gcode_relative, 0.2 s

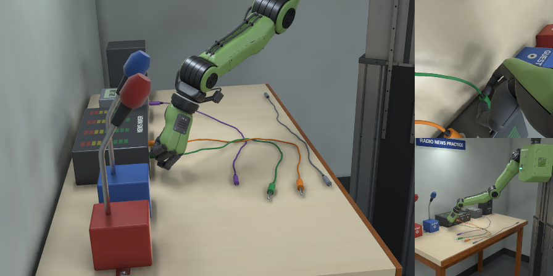R 556 -422 839, -1 -73 -68, 72 47 -52, 6, tips 16 31 108, 18 59 109, 6 45 62, -10 43 56. Base. Camera 1495 283 1361, -79 -48 -38, -50 86 -3

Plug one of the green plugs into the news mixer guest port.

G91 G1 X-0.2 Y0.6 Z0.1 A0.0 B0.0 C0.0 S11.6
M100 (thumb) 0.2 -4.4 -0.5
M100 (index) -0.5 4.7 -0.9
M100 (middle) 0.0 -0.5 1.0
M100 (ring) 0.0 -0.5 1.5
